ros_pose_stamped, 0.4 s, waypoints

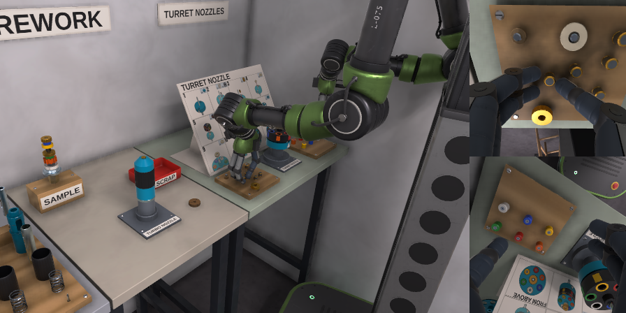R 274 -277 143, 0 0 -100, -36 93 0, 88, tips 0 -53 145, 12 52 147, -12 52 147. L 390 71 32, 0 0 -100, -32 -95 0, 15, tips 0 17 145, 12 -16 146, -12 -15 146. Base. Camera -11 961 602, 39 -80 -46, -88 -47 6
right_pose: {position: {x: 0.2736, y: -0.2770, z: 0.1429}, orientation: {x: -0.186, y: 0.983, z: 0.002, w: 0.001}}
right_gripper: {position: 0.0880}
right_thumb: {thumb_x: 0.0000, thumb_y: -0.0531, thumb_z: 0.1450}
right_index: {index_x: 0.0115, index_y: 0.0521, index_z: 0.1467}
right_middle: {middle_x: -0.0115, middle_y: 0.0521, middle_z: 0.1466}
left_pose: {position: {x: 0.3902, y: 0.0714, z: 0.0319}, orientation: {x: -0.987, y: 0.161, z: 0.000, w: 0.001}}
left_gripper: {position: 0.0153}
left_thumb: {thumb_x: 0.0000, thumb_y: 0.0168, thumb_z: 0.1451}
left_index: {index_x: 0.0115, index_y: -0.0157, index_z: 0.1465}
left_middle: {middle_x: -0.0115, middle_y: -0.0155, middle_z: 0.1463}
base: {forward: 0.0000, left: 0.0000, turn_left: 0.000}

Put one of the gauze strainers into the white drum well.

right_gripper: {position: 0.0879}
right_thumb: {thumb_x: 0.0000, thumb_y: -0.0529, thumb_z: 0.1450}
right_index: {index_x: 0.0115, index_y: 0.0522, index_z: 0.1467}
right_middle: {middle_x: -0.0115, middle_y: 0.0519, middle_z: 0.1466}
left_pose: {position: {x: 0.3904, y: 0.0713, z: 0.0317}, orientation: {x: -0.987, y: 0.161, z: 0.000, w: 0.001}}
left_gripper: {position: 0.0068}
left_thumb: {thumb_x: 0.0000, thumb_y: 0.0133, thumb_z: 0.1451}
left_index: {index_x: 0.0115, index_y: -0.0112, index_z: 0.1464}
left_middle: {middle_x: -0.0115, middle_y: -0.0115, middle_z: 0.1463}
base: {forward: -0.0001, left: 0.0001, turn_left: 0.000}
